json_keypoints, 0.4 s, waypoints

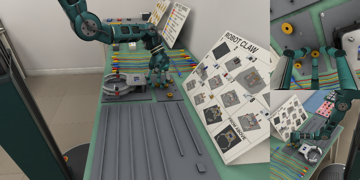R 454 -94 17, 0 0 -100, -22 97 0, 31, tips 0 -24 152, 21 12 152, -20 12 152. Base. Camera 17 -581 446, 43 69 -58, 84 -54 -2
{"arm": {"points": [454.6, -93.8, 137.4, 460.1, -118.5, 17.3, 448.7, -68.8, 17.4], "thumb": [0.0, -23.7, 152.3], "index": [20.9, 12.0, 152.2], "middle": [-20.4, 11.8, 152.2]}, "base": [0.0, 0.0, 0.000]}

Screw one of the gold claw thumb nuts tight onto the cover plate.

{"arm": {"points": [454.7, -93.8, 136.7, 459.2, -114.1, 16.7, 449.8, -73.3, 16.7], "thumb": [0.0, -18.7, 152.3], "index": [16.9, 10.0, 152.2], "middle": [-16.4, 9.8, 152.2]}}
